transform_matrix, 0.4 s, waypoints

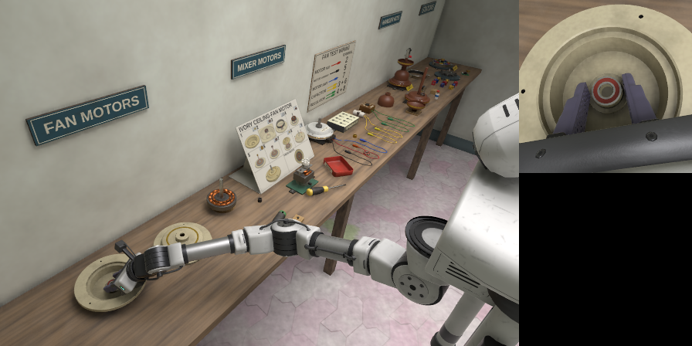R 966 350 28, 67 32 -67, 43 -90 0, 39. Base. Camera 235 627 919, 49 -66 -57, -78 -62 5
matrix: 0.607 0.428 0.669 0.966 0.287 -0.904 0.318 0.350 0.741 -0.001 -0.671 0.028; gripper: 0.039
base: 0.000 0.000 0.000

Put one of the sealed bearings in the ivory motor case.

matrix: 0.607 0.429 0.669 0.966 0.287 -0.903 0.319 0.350 0.741 -0.001 -0.671 0.043
